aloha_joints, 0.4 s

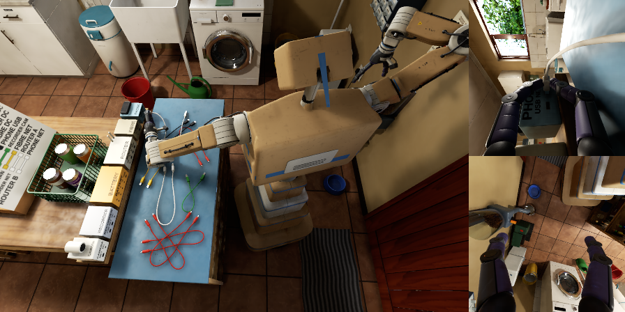R joints 11 131 6 130 -73 42 45, 227 -439 253, 0 0 -100, 0 100 0, 126, tips 0 -74 146, 0 74 147. L joints 27 67 -94 54 63 3 105, 465 618 51, 100 2 -7, -7 -5 -100, 7, tips 0 11 146, 0 -12 146. Torso joints 556. Base. Camera -453 344 1077, 47 -9 -88, -24 -97 -3
[0.480, 1.168, -1.647, 0.943, 1.108, 0.059, 1.832, 0.05, 0.000, 0.011, 0.146, 0.000, -0.012, 0.146, 0.191, 2.294, 0.104, 2.262, -1.270, 0.728, 0.779, 1.00, 0.000, -0.074, 0.146, 0.000, 0.074, 0.147, 0.556, 0.000, 0.000, 0.000]

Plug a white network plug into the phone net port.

[0.494, 1.170, -1.651, 0.927, 1.081, 0.073, 1.814, 0.00, 0.000, 0.000, 0.141, 0.000, 0.006, 0.138, 0.190, 2.294, 0.105, 2.262, -1.270, 0.728, 0.779, 1.00, 0.000, -0.074, 0.146, 0.000, 0.074, 0.147, 0.556, 0.000, 0.000, 0.000]
